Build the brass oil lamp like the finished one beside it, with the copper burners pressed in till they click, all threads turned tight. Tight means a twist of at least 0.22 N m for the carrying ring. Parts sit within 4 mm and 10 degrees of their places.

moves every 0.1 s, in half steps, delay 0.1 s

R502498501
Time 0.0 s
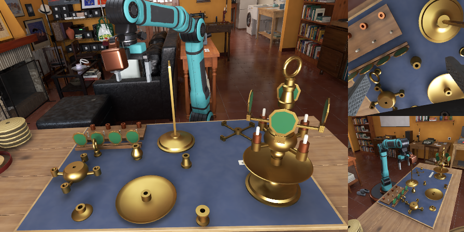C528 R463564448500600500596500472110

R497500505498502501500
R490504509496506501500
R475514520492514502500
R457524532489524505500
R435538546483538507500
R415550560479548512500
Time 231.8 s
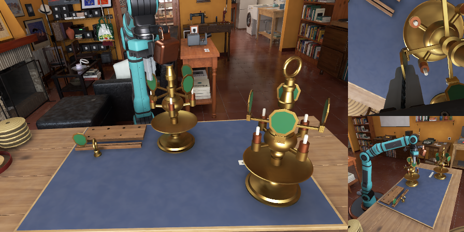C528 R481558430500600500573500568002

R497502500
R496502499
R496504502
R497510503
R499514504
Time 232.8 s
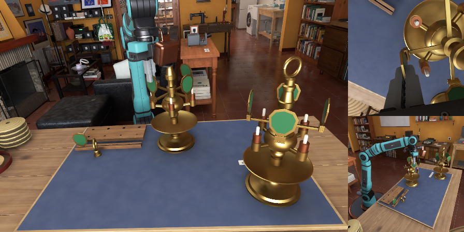C528 R481559430501600498573501568002

R501508501
R500500503
R500490503
R500484503
R500484503
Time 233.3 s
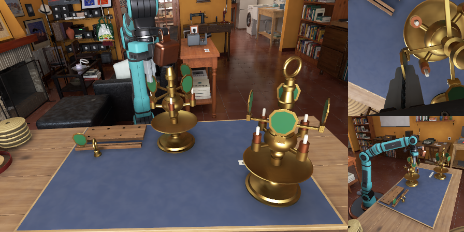C528 R481559430500600499573501568002

hold
hold
hold
hold
R499498504
R499500504
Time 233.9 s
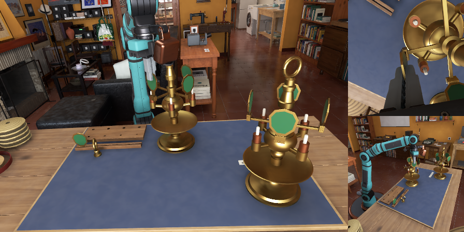C528 R481558430501600499573500568002

R499502504
R497502503
R496502502
R494502500
R496506502
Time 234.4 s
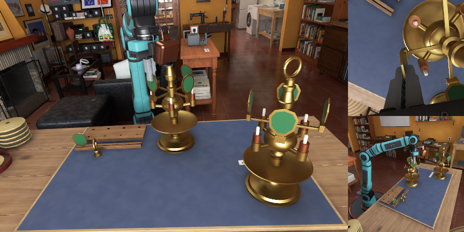C528 R481558430501600499573500568002

R499510501
R500514503
R500516503
hold
R499506504
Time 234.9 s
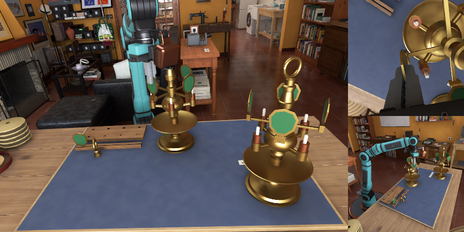C528 R481561430501600499573500568002

hold
hold
hold
R500498503500500500522
hold
hold
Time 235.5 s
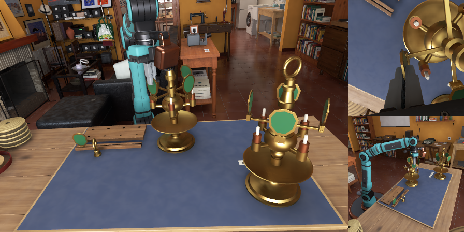C528 R481562430500600499573500568010

hold
hold
hold
hold
hold
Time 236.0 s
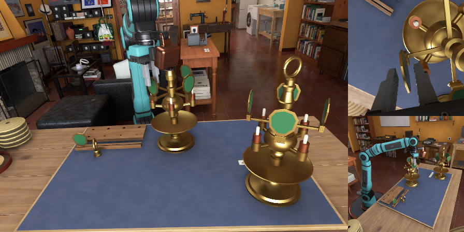C528 R481562430500600499573500568024

hold
hold
hold
R497484503
R497468503
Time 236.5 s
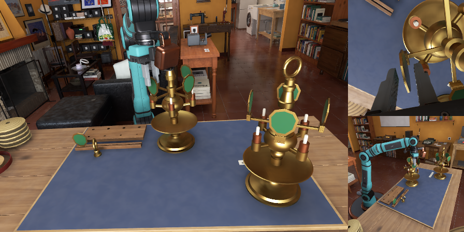C528 R481562430500600499573500568024

R493442504
R485424505500496500500
R454418511500488500500
R416426520500476500500
R376454528500464500500
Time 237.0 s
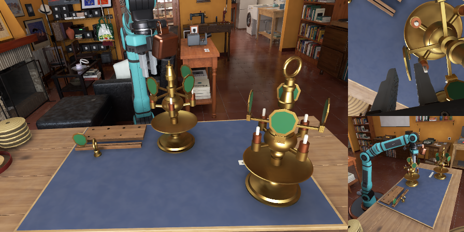C528 R480554430500600499573500569024

R348488534500454500500
R337528533500448500500
R334564531501446502500
R338590528501446502500
R342608527501448502500
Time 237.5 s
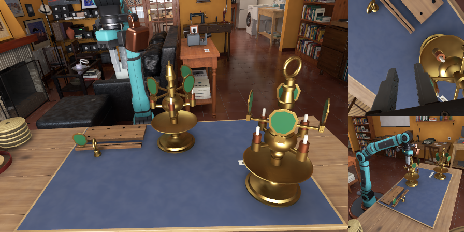C528 R454551435501600499550500586024

R348618526501450502500
R350624525501454502500
R355628526501458502500
R357630524501462502500
R364634523500468502500
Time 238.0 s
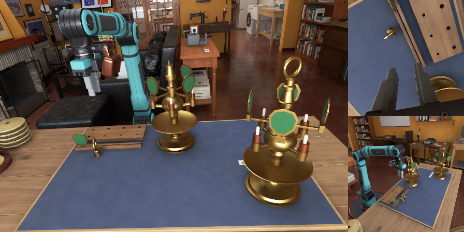C528 R426573439501600500521499598024

R374636520498476502500
R395634518498484502500
R421626514500490502500
R451602511500494502500
R472574505
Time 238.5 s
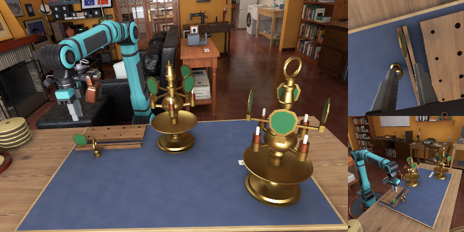C528 R403598443500600500505500600024

R488542502
R496520502
hold
hold
hold
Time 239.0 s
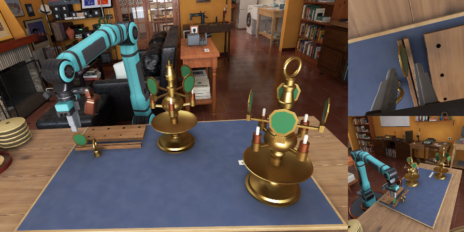C528 R400607443500600500503500600024

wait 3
R502498502
hold
R504498502
R502498502
hold
hold
R500504502
R500514502
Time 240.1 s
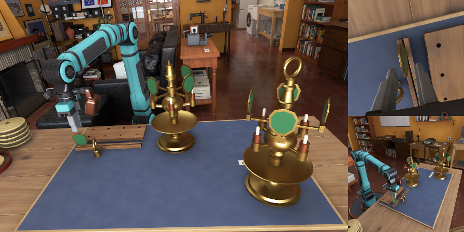C528 R400608443500600500503500600024

R500528502
R500540502
R500542502
R500538502
R500530504
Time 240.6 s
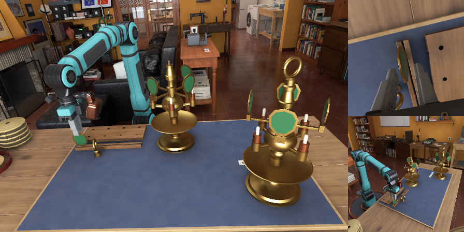C528 R400613443500600500503500600024

R500522502
hold
R502506502
hold
R502498502500500500476
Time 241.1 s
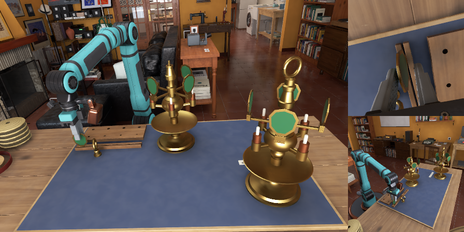C528 R400618443500600500503500600024

R500498502
hold
hold
hold
hold
R500486502
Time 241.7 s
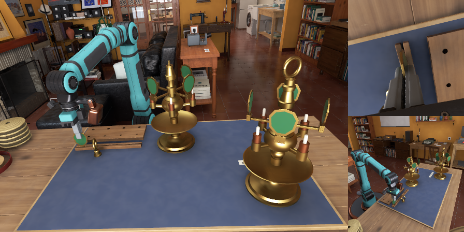C528 R400618443500600500503500600002

R500472502
R502448502
R508428504500498500500
R524400505500494498500
R546378508500488498500
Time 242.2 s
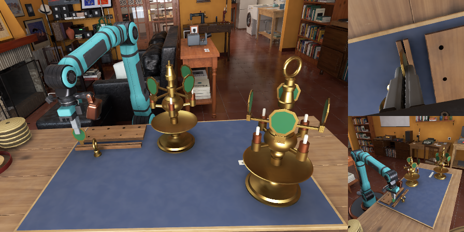C528 R400611443500600500503500600002

R574360514500482498500
R600354519500476498500
R622356523500470498500
R633362526500466498500
R642370530500464500500
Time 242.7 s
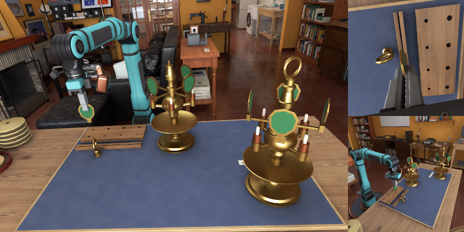C528 R416586446501600500490500599002

R647376531500460500500
R652382535500458500500
R656384535500456498500
R658388537501454498500
R659392536500454500500
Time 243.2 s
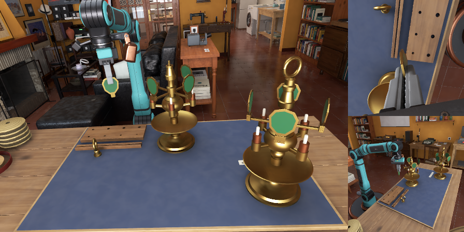C528 R443563451500600500465500593002

R658402537500454500500
R653414537500456500500
R636442535500460500500
R617472532500466500500
R592516526500474500500
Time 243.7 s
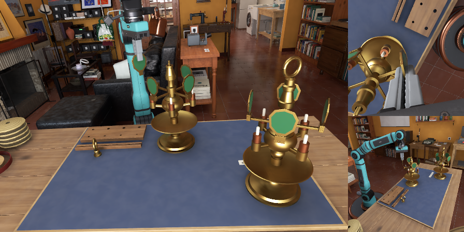C528 R471547457499600500440499580002

R568548520500480497500
R542560515
R520554510
R507534507
R502518504
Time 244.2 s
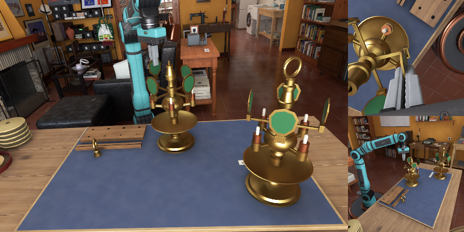C528 R482555460500600500432500573002

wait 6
R497496503
hold
hold
R494502503499498501500
R490506502499496501500
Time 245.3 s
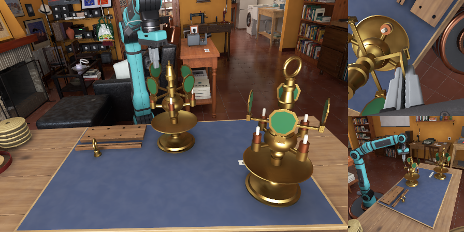C528 R482557460500600500432500573002

R490508502
R492506503500496500500
R494504506
R494502506
R497506506
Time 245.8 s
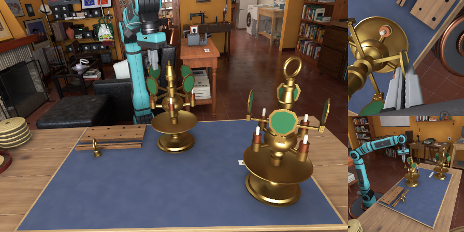C528 R481558461500600500430500571002

R499510504
R501514504
R501516504
R501512504
hold
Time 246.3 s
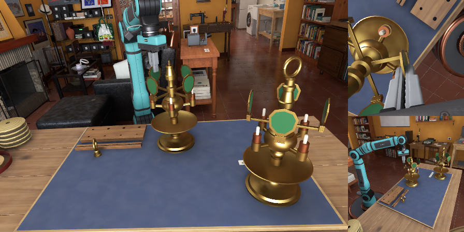C528 R482561461500600500430500571002

hold
hold
hold
R499498504500500500522
hold
hold
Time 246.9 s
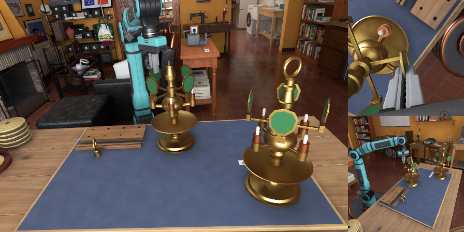C528 R482562461500600500430500571015

hold
hold
hold
R499486501
R497470503
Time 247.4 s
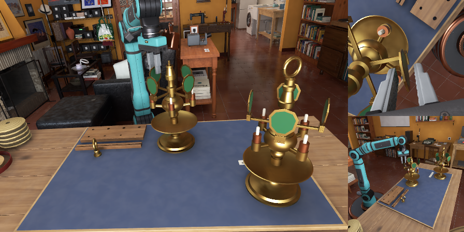C528 R482562461500600500430500571024

R496446501500502500500
R489426500500506500512
R472420492500522500500
R449422484500540500500
R423436474500560500500
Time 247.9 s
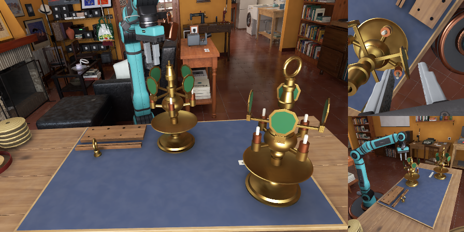C528 R480551460500600500433500575036

R405450467500572500500
R394472463500582500500
R390492462499586502500
R391516460499588502500
R393538460499588502500
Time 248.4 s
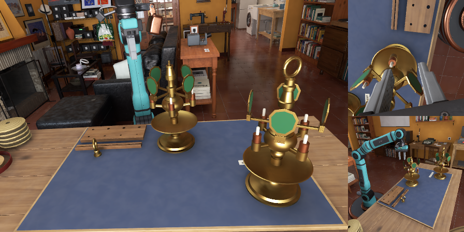C528 R462545453500600500475500597036

R396564457500588500500
R399586456500588500500
R402606456498588500500
R404620458498588502500
R408628459499588502500
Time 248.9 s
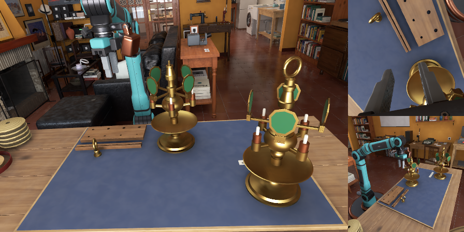C528 R444558445500600501532499595036

R412634458498588501500
R418634458498588501500
R425634460498588501500
R433634464499586501500
R440632465499584501500
